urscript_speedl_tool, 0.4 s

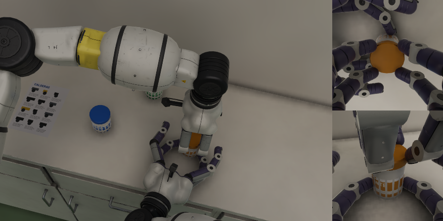R 150 1061 501, 45 21 87, 89 0 -46, 165, tips 30 -100 233, 29 91 235, -29 41 234, -29 -41 234. L 155 1009 507, 0 100 0, 17 0 99, 37, tips 31 30 233, 29 -32 233, -29 -30 233, -29 28 233. Camera 1110, 6 86 51, 100 -6 0

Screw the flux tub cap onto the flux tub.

speedl(in_tool([0.000, 0.000, 0.000, 0.00, 0.00, 0.00]), a=5) # right
rq_move(45) # right
set_thumb([0.000, 0.000, 0.000]) # right
set_index([0.000, 0.000, 0.000]) # right
set_middle([0.000, 0.000, 0.000]) # right
set_ring([0.000, 0.000, 0.000]) # right
speedl(in_tool([-0.003, -0.003, 0.002, -0.02, -0.01, 1.83]), a=5) # left
rq_move(227) # left
set_thumb([0.000, 0.000, 0.000]) # left
set_index([0.000, 0.000, 0.000]) # left
set_middle([0.000, 0.000, 0.000]) # left
set_ring([0.000, 0.000, 0.000]) # left
